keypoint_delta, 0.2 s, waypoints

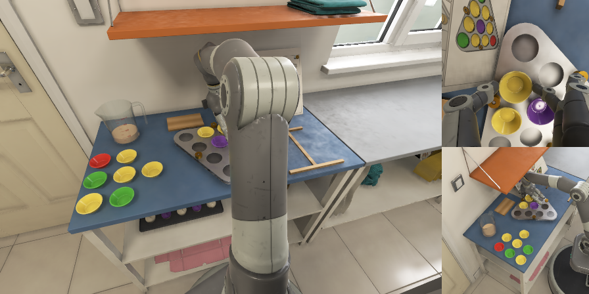R 18 494 676, 19 98 7, 44 -2 -90, 66, tips 0 -45 175, 30 111 168, 0 45 178, -30 111 168. Base. Head -31 42. Camera 1299, 0 67 74, 100 0 0

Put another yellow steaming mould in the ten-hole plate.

R500502501498501502502499494t500498500i500502499m500502500r500500499 B500500500 E501500
